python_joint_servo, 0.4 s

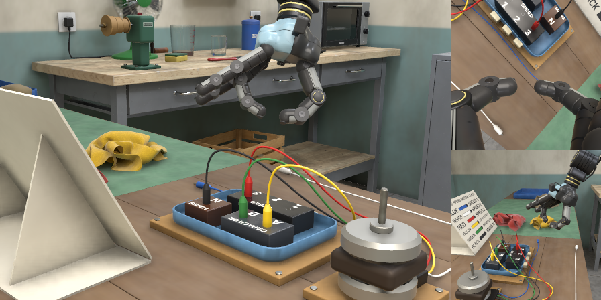R joints 50 52 28 114 35 10 -43, 691 -181 142, 38 30 -87, 87 -44 23, 23, tips 0 -24 158, 30 125 157, 0 22 160, -30 125 157. Torso joints 662. Base. Camera 1174 658 333, -41 -88 -25, -91 42 1
arm.servo_j([0.868, 0.911, 0.495, 1.982, 0.602, 0.166, -0.750])
arm.gripper.move(0.023)
arm.move_thumb(0.000, -0.024, 0.158)
arm.move_index(0.030, 0.125, 0.157)
arm.move_middle(0.000, 0.022, 0.160)
arm.move_ring(-0.030, 0.125, 0.157)
torso.move(0.662)
base.move(0.000, 0.000, 0.000)

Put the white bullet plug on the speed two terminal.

arm.servo_j([0.575, 0.797, 0.172, 2.023, 0.513, 0.135, -0.681])
arm.move_thumb(0.000, -0.025, 0.157)
arm.move_middle(0.000, 0.022, 0.161)
